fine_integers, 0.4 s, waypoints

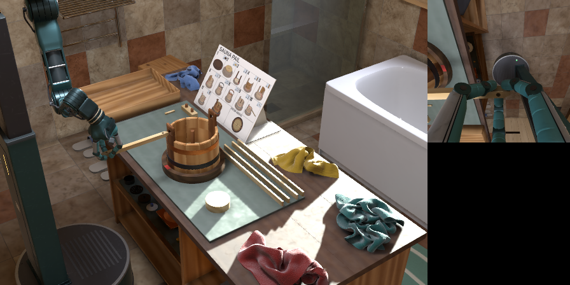R 100 -382 1045, 5 4 -100, -81 58 -1, 15, tips 0 -13 150, 12 7 149, -17 10 151. Base. Camera -473 -1922 2184, 46 69 -56, 83 -56 -1
9968,-38216,104542,-14092,27392,264,1458,0,-1303,14972,1211,700,14939,-1711,988,15127,0,0,0

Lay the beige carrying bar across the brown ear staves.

11915,-38317,104530,-14105,27377,269,17,-200,-909,14774,-92,898,14436,587,-211,13562,16,0,-4
